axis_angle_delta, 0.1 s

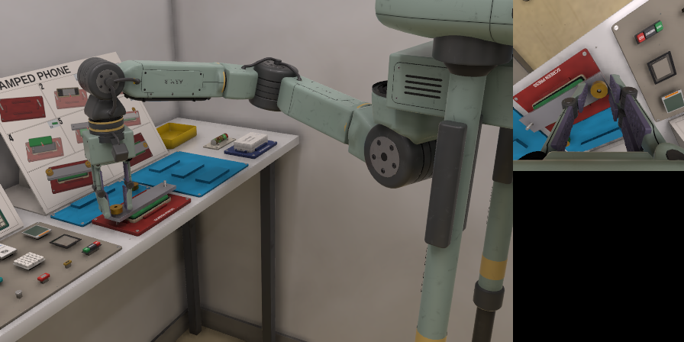R 710 246 875, 0 0 -100, 36 93 0, 33. Base. Camera -131 837 1332, 59 -72 -37, -78 -63 -2

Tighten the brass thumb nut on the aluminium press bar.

position: 0.0 0.0 -0.1; rotation: 0.00 0.00 1.00 31.1
base: 0.0 0.0 0.0
